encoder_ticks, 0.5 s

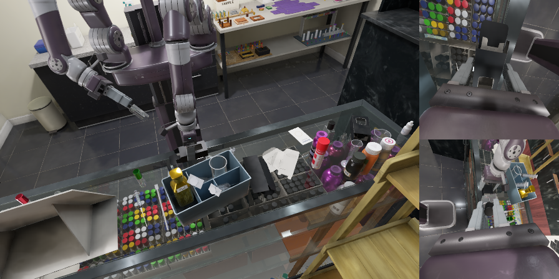R joints 28 6 25 132 75 52 -17, 352 -152 244, 34 68 -65, 88 2 48, 21. L joints -21 61 -3 103 20 17 93, 447 13 27, 1 -11 -99, -100 -1 0, 66. Torso joints 940. Base. Camera 1073 14 682, -70 10 -70, 24 96 -11
2368,2119,2330,3547,2898,2639,1850,21,1804,2741,2014,3222,2281,2243,3102,66,940,0,0,2048

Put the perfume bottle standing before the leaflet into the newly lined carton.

2369,2120,2330,3547,2898,2641,1849,15,1789,2757,2001,3217,2046,2259,3347,51,940,0,0,2048
